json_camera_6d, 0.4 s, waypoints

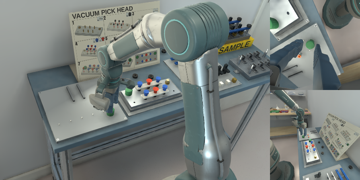R -98 70 1063, -10 73 67, -31 62 -72, 37. Camera 824, 11 -73 -67
{"arm": {"position": [-0.098, 0.070, 1.063], "rotation": [0.947, 0.280, -0.161, -0.306, 0.621, -0.721], "gripper": 0.037}}

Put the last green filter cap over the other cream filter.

{"arm": {"position": [-0.099, 0.086, 1.080], "rotation": [0.945, 0.284, -0.160, -0.309, 0.622, -0.720], "gripper": 0.037}}
